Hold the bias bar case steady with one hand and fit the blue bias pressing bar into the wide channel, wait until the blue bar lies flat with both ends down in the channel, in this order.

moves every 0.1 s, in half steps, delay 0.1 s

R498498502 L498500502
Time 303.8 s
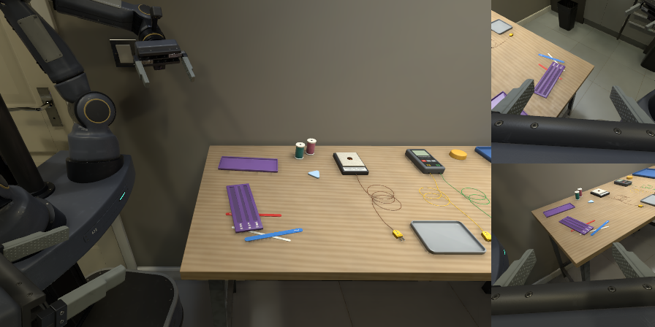C532 R448571311549533581585504447110e380499306 L451549428541553426414498450110e357494445

hold
L502498500504502496500
L508496499509504489500e501500488
L514494499515506481500e502500478
R500500500 L520494499522508474500e504500472
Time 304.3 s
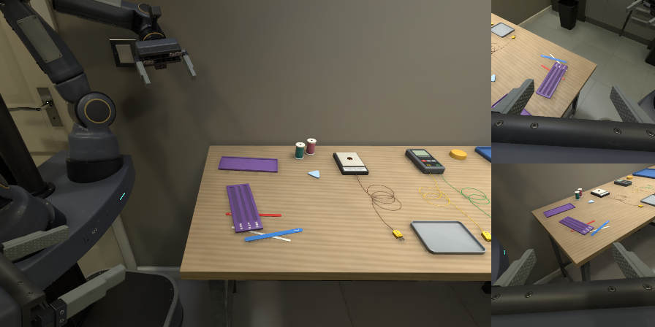C532 R448571311549533581585504447110e379500306 L453548428544555429412508452110e357494443

L526494496528510470500e505500466
L532494494534514467500e509500457
L537496491541518463500e512500451
L543500489547520460500e518502445
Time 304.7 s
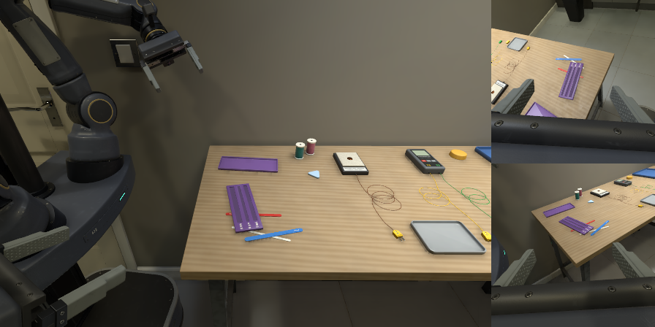C532 R448571311549533581585504447110e380500306 L460547426551560438414539468110e359494434

L547504486553524458500e524504440
L551510484557528460500e531506438
L557518482561532461500e541508433
L561528481564536467500e547510434
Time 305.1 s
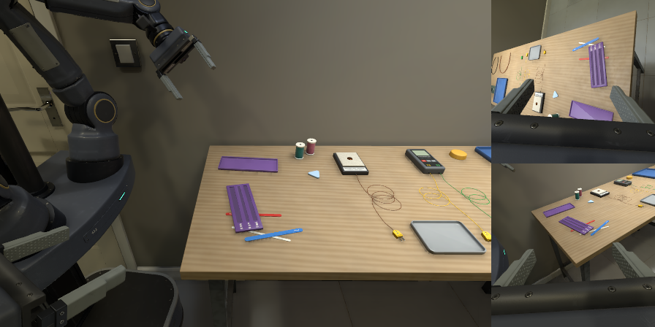C532 R448571311549533581585504447110e380499306 L473551422559568456430570515110e366495420

L563542479564540471500e555514436
L563554479564542475500e562516437
L563566481565544479500e568520441
L559576484561546485500e572522449
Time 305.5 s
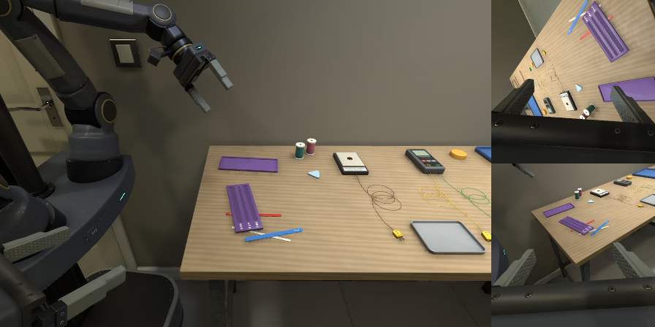C532 R448572311549533581585504447110e380500306 L487564417559576472456560567110e380498407

L555590486559548490500e579526454
L547594490554546494500e577526462
L540598493546546499500e578528470
L532602496542544501500e576530476
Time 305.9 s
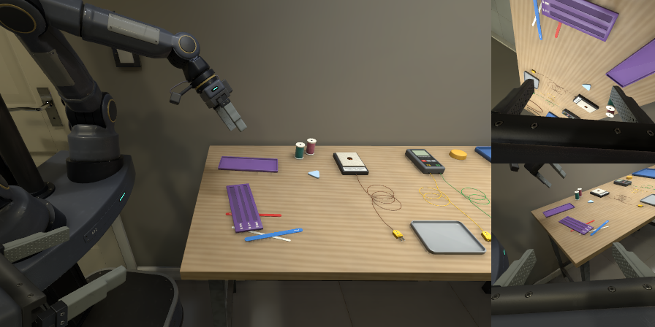C532 R448572310549533581585504447110e380500306 L496582415554582482483532593110e397504399

L524600498536540501500e571530483
L516594499530538504500
L510590501525534506500
L506578502521530507500
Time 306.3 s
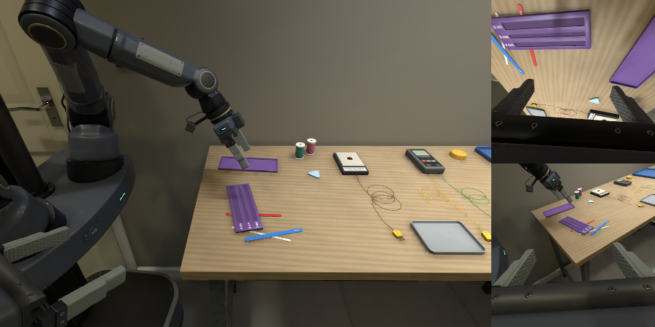C532 R448572311549533581585504447110e380499306 L501603414547587488510509599110e412510396

L502562502514524505500
L498548502510518503500
L498534502506512502500
L498518502504506502500
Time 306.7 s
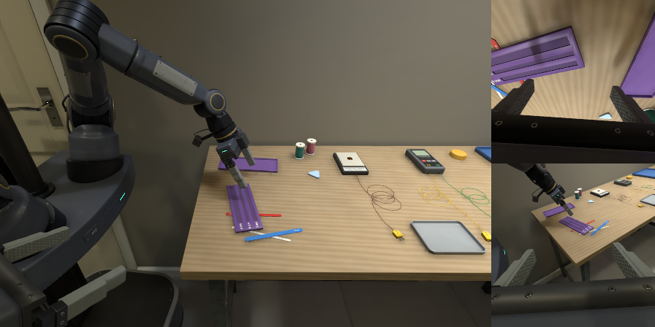C532 R448571311549533581585504447110e380499306 L501615414543590489524500597110e419514396

hold
hold
L498498502
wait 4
L496498504
hold
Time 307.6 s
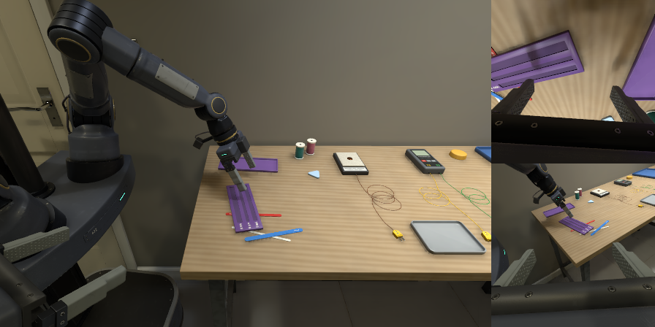C532 R448571311549533581585504447110e380499306 L501616414542590489525500597110e420515396

hold
hold
R509504513491498493460 L498498502500502500460
R522512524481494483460 L498498502500502500460
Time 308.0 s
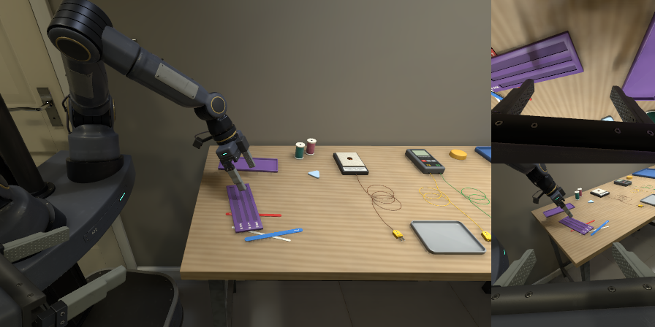C532 R449572311549534580585501448110e380499306 L501615414542590489525500597110e420514396

R537518537468490474460 L500500502500500500460
R548524547457488467500 L500500502500498500460
R554528556451484461500 L498500502500500500460
R556530558447480462460 L498498502500500500460
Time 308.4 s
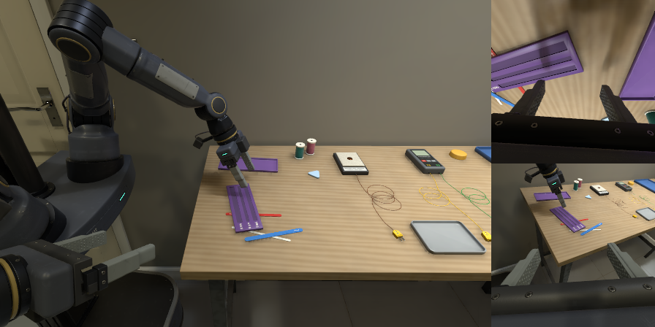C532 R459577320551544574586468460082e380498308 L501616414542590489525500597065e420515396

R561532560443476462460 L498498502500500500460
R560530558441472462460 L498498502500500500460
R556530558441470464471 L498498502500500500464
R554528556441468466500
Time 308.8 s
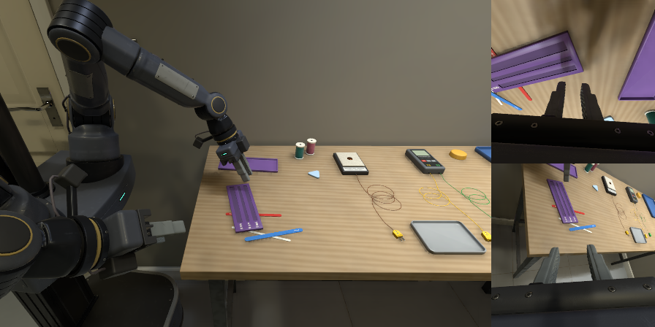C532 R472584333551559563577436498025e383498309 L501615414542590489525500597007e419515396

R554526554443466468500
R554524550444466470500 L498500502
R552526550444464472500
R552524552442460476500
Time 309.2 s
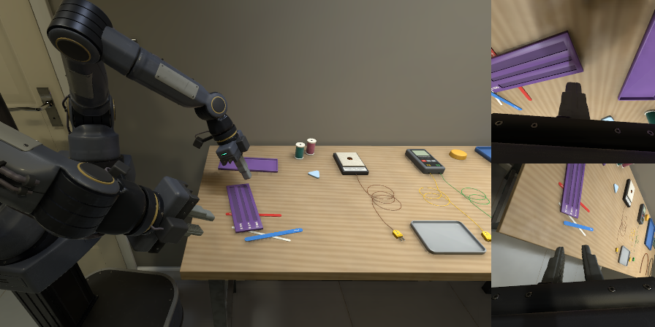C532 R483590344551571548555430545024e392500310 L501615414542590490525500597000e419515396

R550524548442458478500
R548524547447458482500
R548526547447456484500
R549528544445452486500
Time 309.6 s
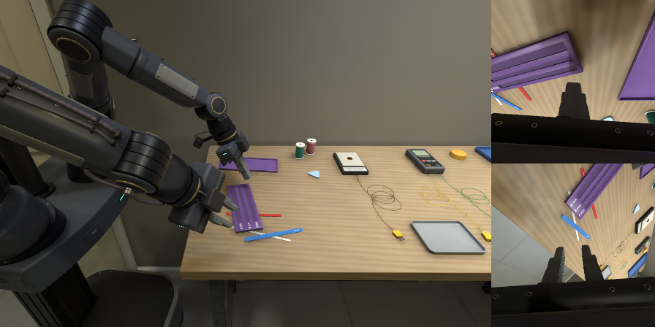C532 R496597355548582531521455587024e405501320 L501615414542590490525500597000e419515396

R547532543445452490500
R547536539447452492500
R543540533452454496500
R538542523458460497500
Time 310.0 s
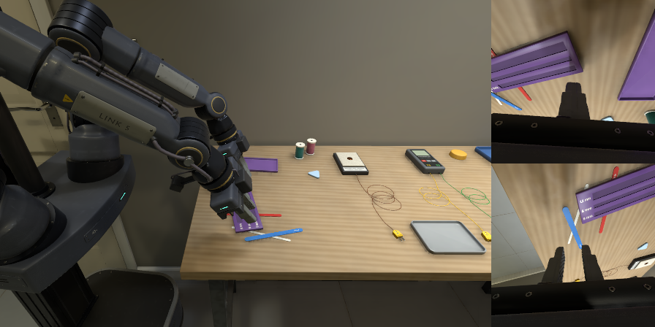C532 R505604362544588517490486598024e418504336 L501616415542590489525500597000e419515396

R534544522472472498500
R530542520486486499500
R521534512
R513522507
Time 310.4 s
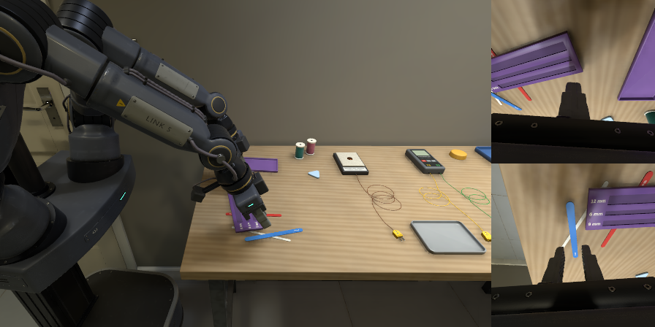C532 R511613366543590511476500597024e427511344 L501616415542590489525500597000e419515396

R504510502
R500502500500500500500
R498498500
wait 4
R496496500 L498498498
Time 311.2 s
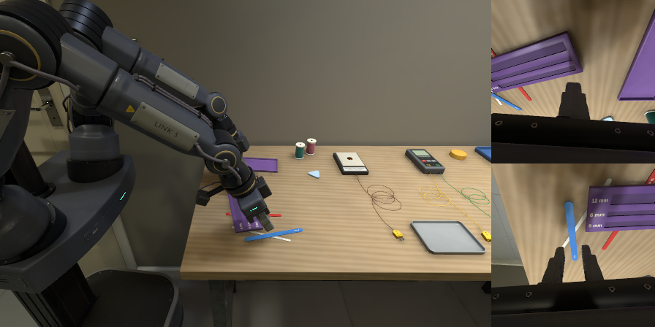C532 R512614366543590511476500597024e428512344 L501616415542590489525500597000e419515396

hold
hold
hold
R506512504 L502508500
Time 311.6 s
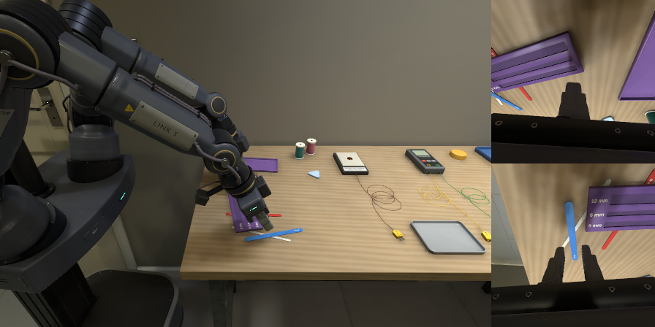C532 R512614366543590511476500597024e428511344 L501615414542590489525500597000e419515396

R514524505 L504518500
R518534505 L506524500
R516534505 L504524498498502498500
R510528503 L502520500
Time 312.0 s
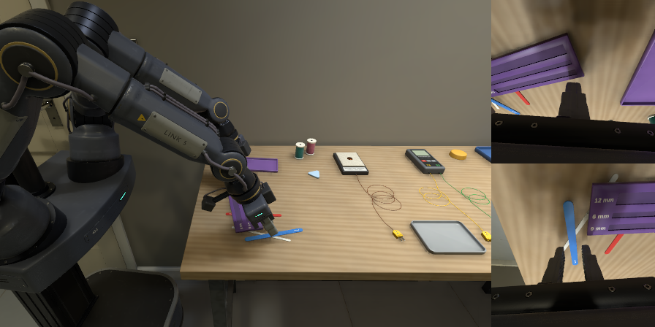C532 R516622367543590510476500597024e433516345 L503621414542590489526500597000e423516396

R502518502 L500512500
R498508502
L498500500
hold
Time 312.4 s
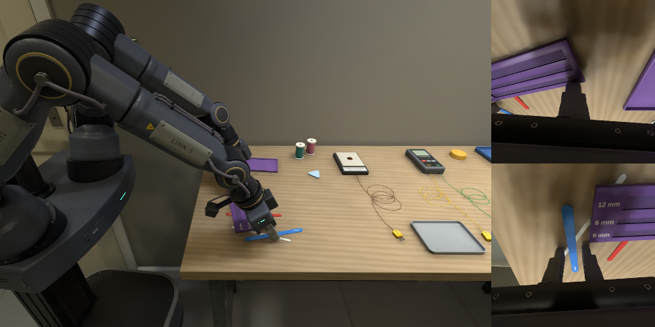C532 R516623367543590511476500597024e435518346 L503622414543590488526500597000e424517397

hold
R498500500
R498502500 L498502500
R498504500
R498504500 L498504502
R498502500500500500476
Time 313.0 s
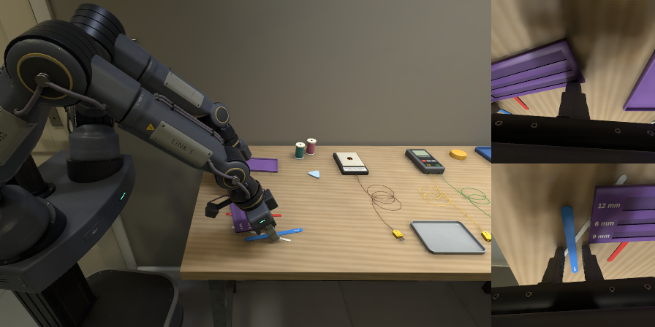C532 R516624367543590511476500597024e435518346 L503622414543590488526500597000e425517397

hold
hold
L498502500
hold
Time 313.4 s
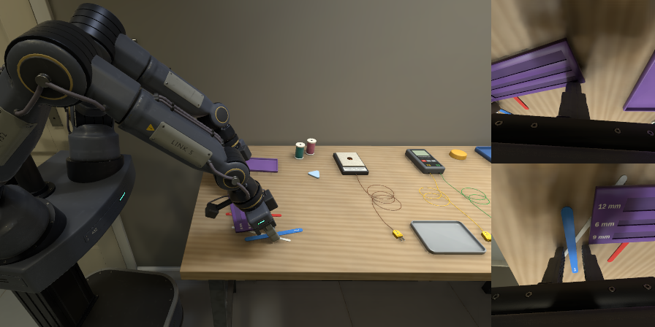C532 R516624367543590511476500597014e435518346 L503622414543590488526500597000e425517397

hold
hold
hold
R496482502
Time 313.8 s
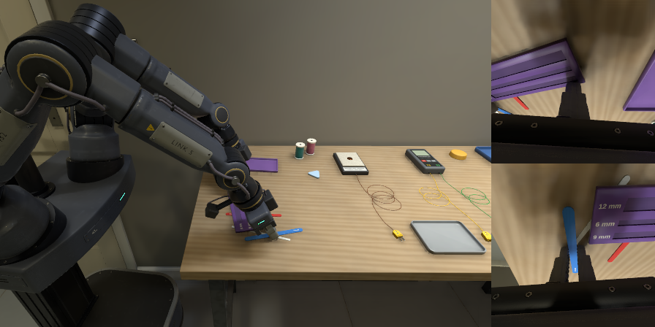C532 R516624367543590511476500597011e435518346 L503622414543590488526500597000e424517397

R494468504500498500500
R491464509500484500500
R483472513500468500500
R477476516500456500500
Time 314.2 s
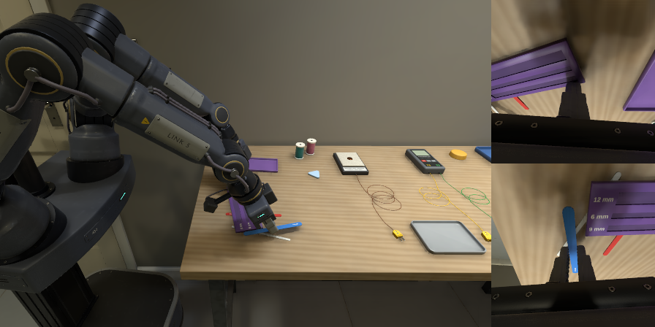C532 R515619368542590514468500595011e432515341 L503622414543590488526500597000e424517397

R473482520500450500500
R472486524500448500500
R468492526502450500500
R466496529502448500500
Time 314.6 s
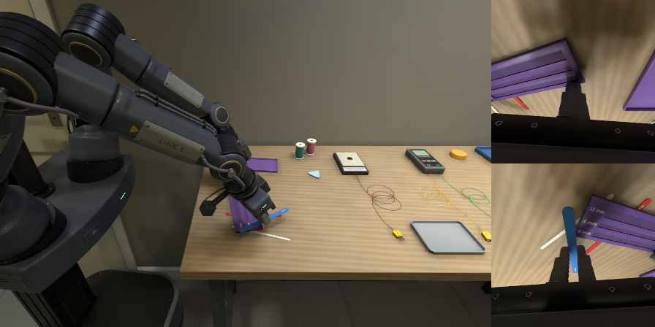C532 R509615373534590528437500577011e432517328 L503622414543590488526500597000e424517397

R468498528500448500500
R470500530500448500500
R470502530500448500500
R470504530500448500500
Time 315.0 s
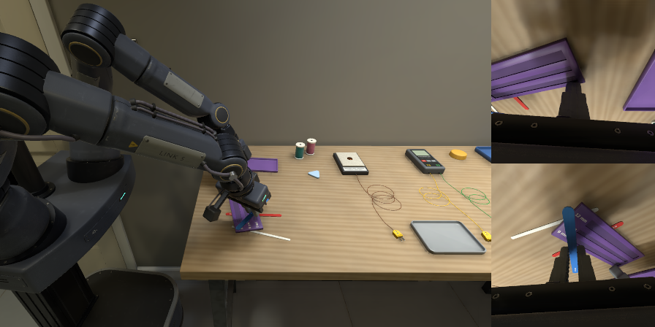C532 R503615379521590539412500548011e434522321 L503622414543590488526500597000e424517397

R470506530502450500500
R472506530502450500500
R474508530500450500500
R478508528500452500500
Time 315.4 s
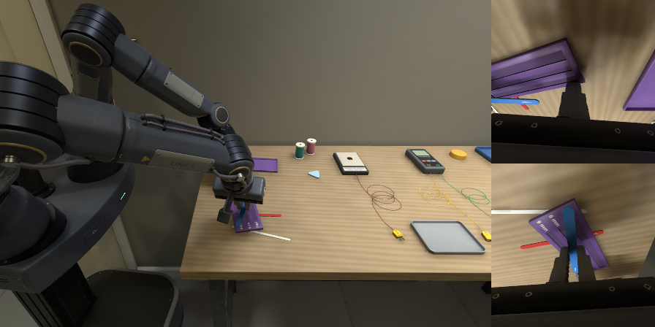C532 R497617385505589544401500512011e438529319 L503622414543590489526500597000e424517397

R482508527500458500500
R484508527500470500500
R486510529500482500500
R490510525
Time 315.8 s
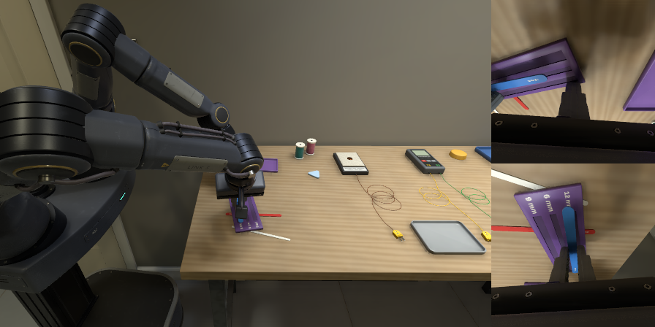C532 R493619392492589544401500483011e442533322 L503622414543590488526500597000e424517397

R493508521
R495504510
hold
hold
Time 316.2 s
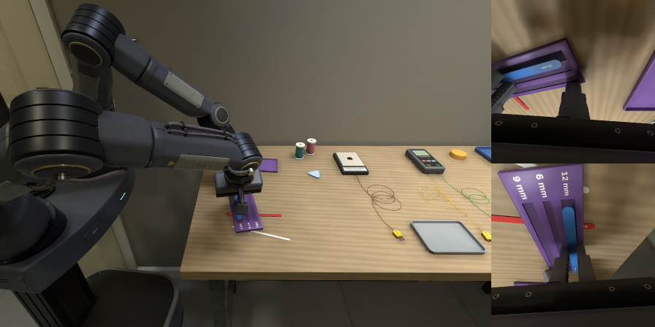C532 R492621394492589544402500482011e443534323 L503622414543590488526500597000e424517397

R498502502500498500500
R498506502
R498506502
R498504500
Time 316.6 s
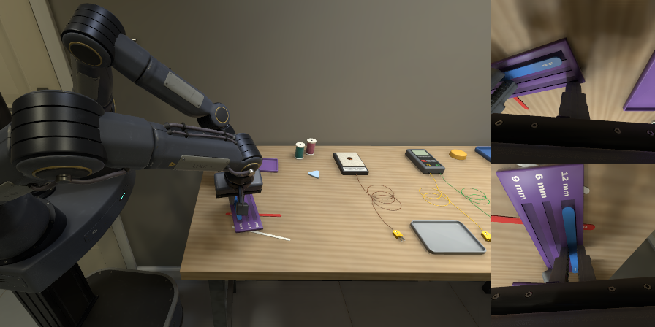C532 R492621395491589544402500482011e443535323 L503622414543590488526500597000e424517397

L498504502
R498500500
L498502502
hold
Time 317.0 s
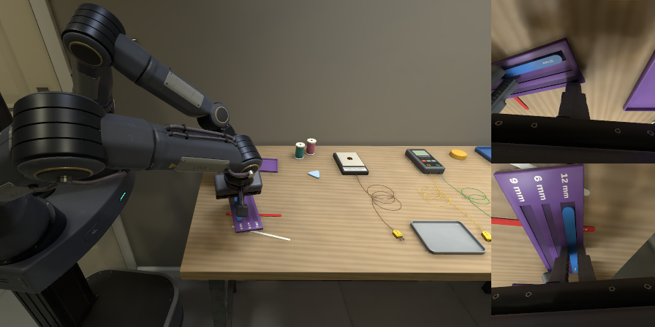C532 R492622394491589544402500482011e443535323 L503622414543590488526500597000e425517397

R498498500500500500510
R498498500500500500509
hold
hold
hold
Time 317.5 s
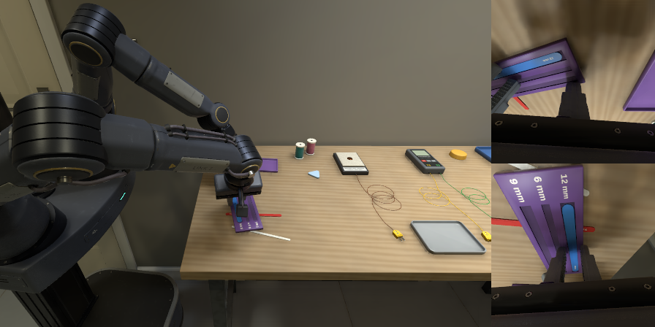C532 R492622394491589544402499482020e443535323 L503622414543590488526500597000e425517397

R498500502
R498498502
R500486498
R500472494500500498540
R501458486500500498540
R502448476500500500540
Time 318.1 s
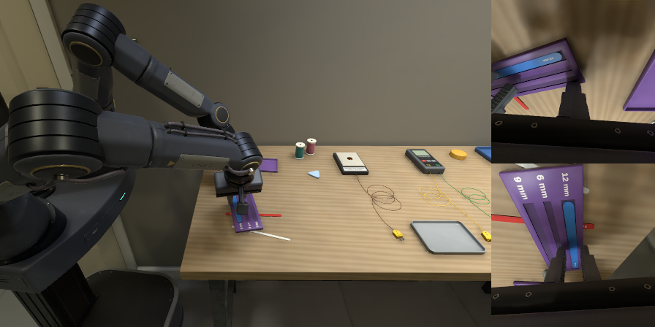C532 R492618393492589544402500482020e441532322 L503622414543590488526500597000e425517397

R507442463500500500540
R507440457500500500540
R505446458500500502540
R505458464500500502540
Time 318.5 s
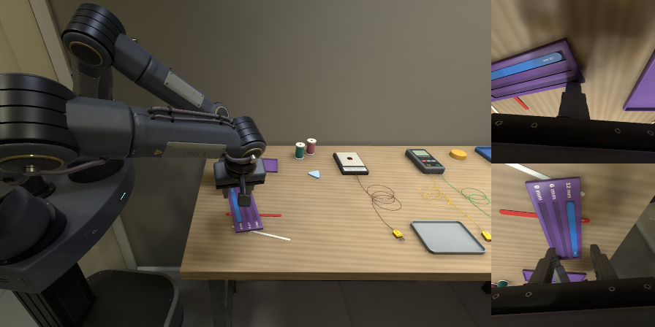C532 R494606385492589544402500482060e437527318 L503622414543590488526500597000e425517397

R506470471500500500540
R503480482500500500529 L498504500
R499488492
L498502500
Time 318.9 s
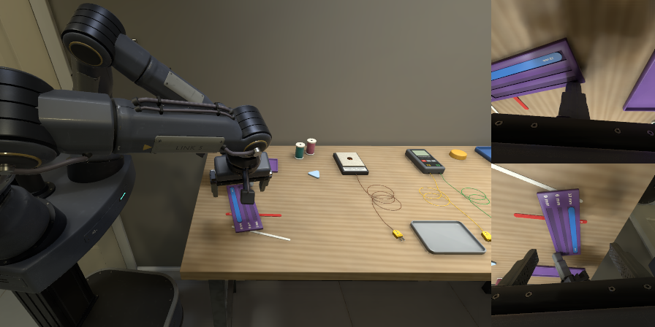C532 R495600380492589544402500482110e435526316 L503622414543590488526500597000e425517397

hold
hold
hold
L496482502
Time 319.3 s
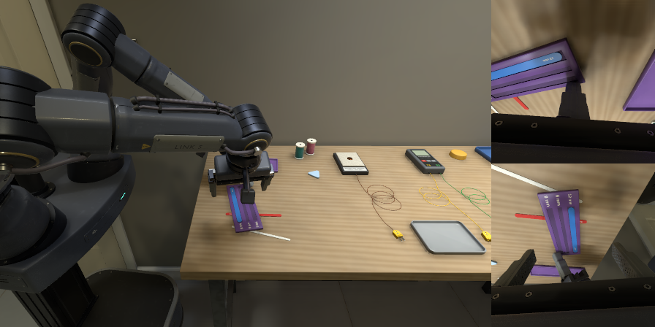C532 R495600380492589544402500482110e435526316 L503622414543590488526500597000e424517397

L492464503500500500540
L486440503500500500540
L480424503500500500540
L478420506500500500540
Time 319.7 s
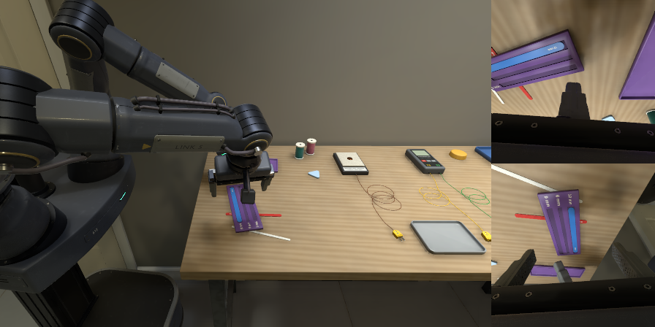C532 R495600380491589544402500482110e435526316 L500611414543590488526500597011e416512397

L479428508500500500540
L482444505500500500540
L488464503500500500540
L494480502500500500540
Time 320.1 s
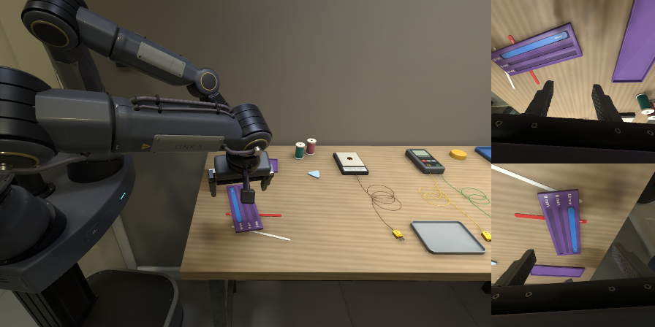C532 R495600380491589544402500482110e435526316 L497598415543590488526500597076e408508398

L498492502500500500540
L498500502500500500526
hold
hold
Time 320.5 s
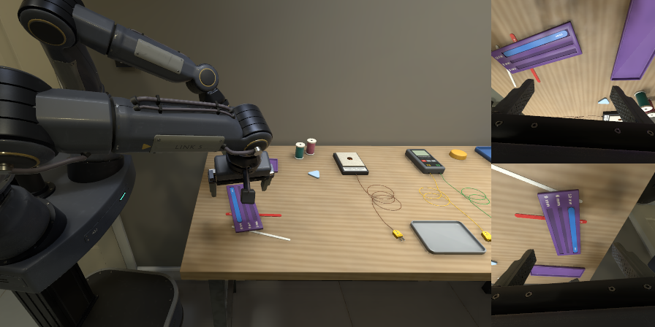C532 R495600380491589544402500482110e435526316 L497598415543590488526500597109e407508398

L498498500
hold
hold
hold
